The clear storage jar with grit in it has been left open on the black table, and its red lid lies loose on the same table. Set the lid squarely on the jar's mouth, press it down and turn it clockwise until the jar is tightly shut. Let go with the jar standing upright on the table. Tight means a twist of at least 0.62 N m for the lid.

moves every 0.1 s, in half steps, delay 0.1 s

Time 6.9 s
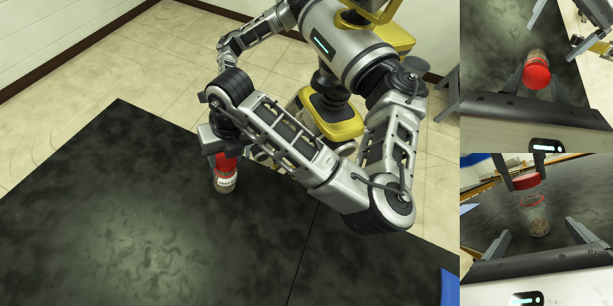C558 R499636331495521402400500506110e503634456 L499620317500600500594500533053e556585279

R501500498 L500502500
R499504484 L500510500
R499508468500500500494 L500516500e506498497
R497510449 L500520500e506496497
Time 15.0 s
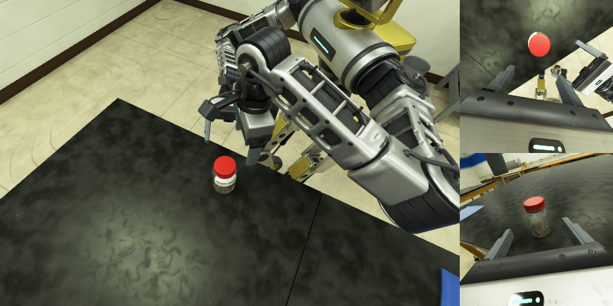C558 R500628337495521402400500506099e501630462 L509605319499600499479500598085e564571277

done
